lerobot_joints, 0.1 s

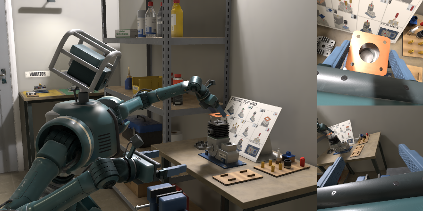R joints -19 60 41 127 -56 47 -35, 402 -283 266, 63 77 -7, 77 -63 -9, 110. L joints 106 81 -86 96 -119 83 51, 505 555 237, 53 41 -74, 61 -79 0, 79. Torso joints 258. Base. Camera 583 -1253 612, -20 96 -18, 98 21 -1
{"right_j1.pos": -19.3, "right_j2.pos": 59.9, "right_j3.pos": 40.6, "right_j4.pos": 127.0, "right_j5.pos": -55.7, "right_j6.pos": 46.9, "right_j7.pos": -34.9, "right_grip.pos": 100, "left_j1.pos": 105.7, "left_j2.pos": 80.5, "left_j3.pos": -86.4, "left_j4.pos": 96.5, "left_j5.pos": -118.8, "left_j6.pos": 82.6, "left_j7.pos": 51.2, "left_grip.pos": 72, "t1.pos": 258.1, "forward.pos": 0.0, "left.pos": 0.0, "turn_left.pos": 0.0}

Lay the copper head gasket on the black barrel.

{"right_j1.pos": -19.3, "right_j2.pos": 59.9, "right_j3.pos": 40.6, "right_j4.pos": 127.0, "right_j5.pos": -55.7, "right_j6.pos": 46.9, "right_j7.pos": -34.9, "right_grip.pos": 100, "left_j1.pos": 105.3, "left_j2.pos": 80.8, "left_j3.pos": -86.6, "left_j4.pos": 97.0, "left_j5.pos": -119.0, "left_j6.pos": 82.2, "left_j7.pos": 51.7, "left_grip.pos": 70, "t1.pos": 258.2, "forward.pos": 0.0, "left.pos": 0.0, "turn_left.pos": 0.0}
